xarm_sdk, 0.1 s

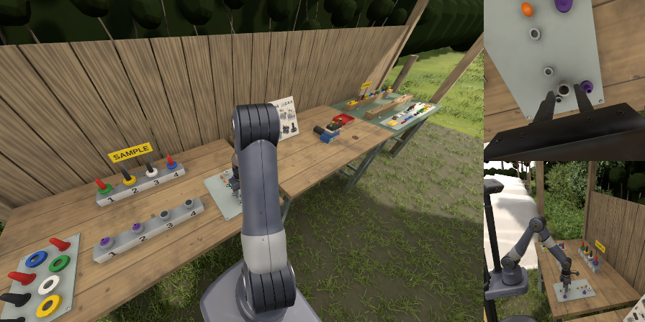R 436 -166 901, 0 0 -100, 0 -100 0, 39. Base. Camera 11 107 1579, 62 -41 -67, -55 -84 0
arm.set_servo_cartesian([436.5, -165.5, 900.9, -180.0, 0.1, 0.1])
arm.set_gripper_position(299)
base.move(0.0, 0.0, 0.0)

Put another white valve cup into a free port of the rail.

arm.set_servo_cartesian([435.8, -165.9, 889.3, -179.9, 0.2, 0.0])
base.move(-0.1, -0.1, 0.0)
